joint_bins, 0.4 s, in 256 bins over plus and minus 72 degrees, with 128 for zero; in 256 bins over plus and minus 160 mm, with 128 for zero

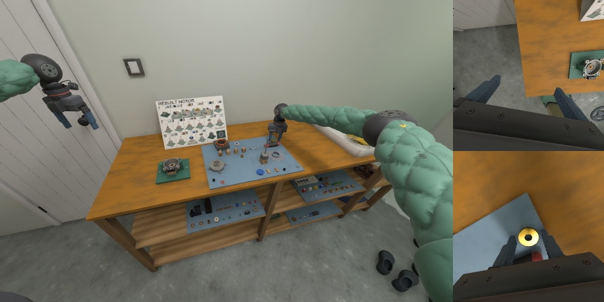R joints 90 26 -110 56 -78 73 -156, 1022 -254 874, 0 0 -100, 6 -100 0, 51. L joints 130 82 -121 102 97 -97 19, 656 652 1149, 0 0 -100, 0 -100 0, 110. Torso joints 691. Camera 150 11 1462, 78 6 -63, 7 -100 0

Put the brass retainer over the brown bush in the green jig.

128 128 128 128 128 128 128 69 128 128 128 128 128 128 128 255 128
